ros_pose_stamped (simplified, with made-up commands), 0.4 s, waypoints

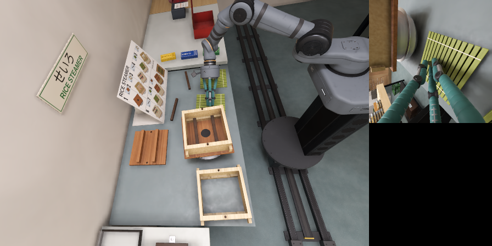R 611 3 42, 4 71 -71, 84 -40 -35, 15. Base. Camera 615 580 813, 15 -51 -85, -99 -3 -16
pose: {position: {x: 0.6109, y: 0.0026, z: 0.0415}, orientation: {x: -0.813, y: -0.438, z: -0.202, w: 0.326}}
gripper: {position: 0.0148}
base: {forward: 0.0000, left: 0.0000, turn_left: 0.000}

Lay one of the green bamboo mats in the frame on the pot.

pose: {position: {x: 0.6114, y: 0.0086, z: 0.1953}, orientation: {x: -0.812, y: -0.440, z: -0.200, w: 0.328}}
gripper: {position: 0.0004}
base: {forward: 0.0000, left: 0.0002, turn_left: 0.000}
